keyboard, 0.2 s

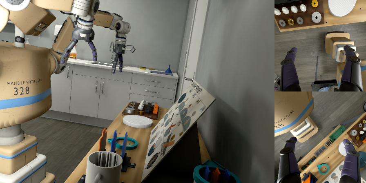R -239 68 965, -16 91 39, 77 -14 62, 126, tips 0 -74 146, 0 74 147. L -96 123 1241, 0 100 0, -20 0 -98, 126, tips 0 75 146, 0 -74 147. Base. Camera 1175, 2 18 98, 99 -13 0

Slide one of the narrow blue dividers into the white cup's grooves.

R> d39 r4 w12 i8 e20 j7
